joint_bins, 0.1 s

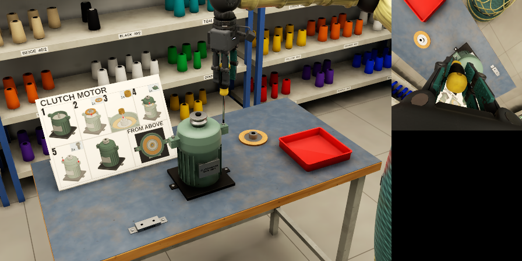R joints 108 37 86 101 105 94 -126, 726 -90 355, 0 -1 -100, -18 98 -1, 31. Torso joints 622. Base. Camera -16 837 882, 59 -63 -52, -74 -67 -3

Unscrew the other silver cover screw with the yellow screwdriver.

130 127 125 127 130 126 159 0 128 128 128 128
